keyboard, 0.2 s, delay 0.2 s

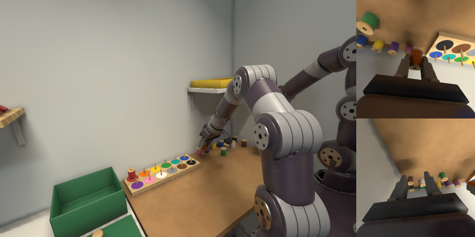R 415 312 781, -19 94 29, -82 1 -57, 44. L 109 354 783, -32 83 46, -83 0 -56, 31. Base. Camera 1246, -2 25 97, 100 7 0

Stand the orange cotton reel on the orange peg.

L> a31 r1 s15 x2
